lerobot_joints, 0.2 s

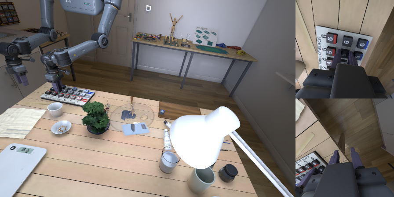R joints 14 0 -7 81 12 -94 16, 514 -215 71, 2 -1 -100, -35 -94 0, 38. L joints 28 -7 -30 57 -52 -80 -11, 476 -19 38, 0 0 -100, -100 5 0, 24. Torso joints 520. Base. Camera 1202 587 616, -80 0 -59, -10 99 13
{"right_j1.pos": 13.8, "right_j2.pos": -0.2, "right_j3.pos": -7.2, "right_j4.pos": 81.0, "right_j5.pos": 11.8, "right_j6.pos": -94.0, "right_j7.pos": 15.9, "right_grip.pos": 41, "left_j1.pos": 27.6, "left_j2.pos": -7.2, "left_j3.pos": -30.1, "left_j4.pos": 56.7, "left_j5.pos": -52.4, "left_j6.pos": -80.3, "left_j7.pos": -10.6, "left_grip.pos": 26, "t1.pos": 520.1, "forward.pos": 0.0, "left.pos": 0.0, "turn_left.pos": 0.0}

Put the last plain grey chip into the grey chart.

{"right_j1.pos": 13.8, "right_j2.pos": -0.2, "right_j3.pos": -7.2, "right_j4.pos": 81.0, "right_j5.pos": 11.8, "right_j6.pos": -94.0, "right_j7.pos": 15.9, "right_grip.pos": 41, "left_j1.pos": 27.6, "left_j2.pos": -7.2, "left_j3.pos": -30.2, "left_j4.pos": 56.8, "left_j5.pos": -52.4, "left_j6.pos": -80.3, "left_j7.pos": -10.6, "left_grip.pos": 42, "t1.pos": 520.1, "forward.pos": 0.0, "left.pos": 0.2, "turn_left.pos": 0.0}
